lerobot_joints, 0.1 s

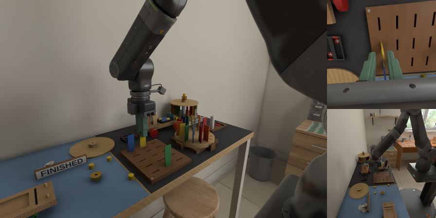R joints -14 45 87 0 48 103, 565 59 873, 0 0 -100, -100 -2 0, 19. Torso joints 458. Base. Camera 93 339 1117, 75 -60 -28, -63 -78 0
{"j1.pos": -14.1, "j2.pos": 45.2, "j3.pos": 87.0, "j4.pos": -0.2, "j5.pos": 47.9, "j6.pos": 103.2, "grip.pos": 17, "t1.pos": 457.9, "forward.pos": 0.0, "left.pos": 0.0, "turn_left.pos": 0.0}

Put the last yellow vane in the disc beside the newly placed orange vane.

{"j1.pos": -14.0, "j2.pos": 45.3, "j3.pos": 87.0, "j4.pos": -0.2, "j5.pos": 47.8, "j6.pos": 103.2, "grip.pos": 0, "t1.pos": 458.0, "forward.pos": -0.1, "left.pos": -0.1, "turn_left.pos": 0.0}
